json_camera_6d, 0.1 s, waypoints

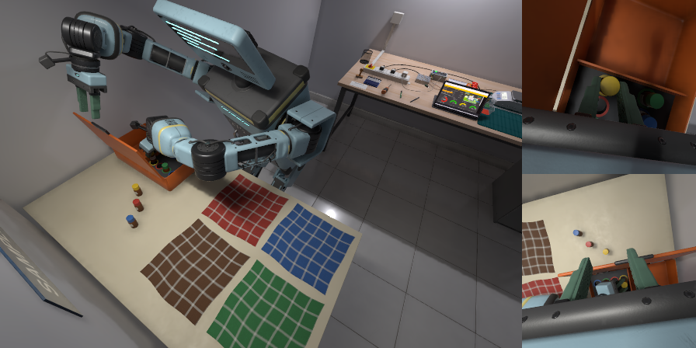R -525 -193 729, -26 84 48, -84 -44 32, 50. L -470 -92 1019, -49 39 78, 46 -64 61, 24. Base. Camera 831, 6 -67 -74
{"right": {"position": [-0.525, -0.193, 0.729], "rotation": [-0.482, 0.316, -0.817, -0.837, -0.443, 0.322], "gripper": 0.050}, "left": {"position": [-0.470, -0.092, 1.019], "rotation": [-0.741, -0.657, -0.137, 0.457, -0.644, 0.614], "gripper": 0.024}, "base": [0.000, 0.000, 0.000]}

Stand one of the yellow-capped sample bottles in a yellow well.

{"right": {"position": [-0.525, -0.193, 0.729], "rotation": [-0.482, 0.316, -0.817, -0.837, -0.443, 0.322], "gripper": 0.050}, "left": {"position": [-0.470, -0.092, 1.019], "rotation": [-0.739, -0.659, -0.141, 0.456, -0.643, 0.616], "gripper": 0.021}, "base": [0.000, 0.000, 0.000]}
